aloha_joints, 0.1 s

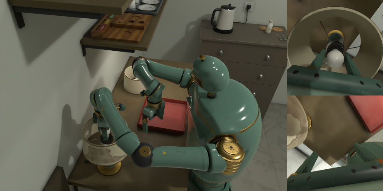R joints 112 20 -77 122 -114 122 -73, 340 -40 255, -1 0 -100, -69 -73 1, 110. L joints 103 3 -68 64 138 -142 -62, 566 10 256, 0 -1 -100, -4 100 -1, 56. Torso joints 251. Base. Camera 450 787 1083, -6 -78 -62, -100 6 1
[1.800, 0.056, -1.187, 1.122, 2.400, -2.484, -1.081, 0.51, 1.963, 0.343, -1.341, 2.134, -1.983, 2.130, -1.280, 1.00, 0.251, 0.000, 0.000, 0.000]

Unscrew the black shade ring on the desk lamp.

[1.796, 0.051, -1.173, 1.118, 2.410, -2.510, -1.430, 0.51, 1.966, 0.342, -1.339, 2.133, -1.981, 2.132, -1.281, 1.00, 0.250, 0.000, 0.000, 0.000]
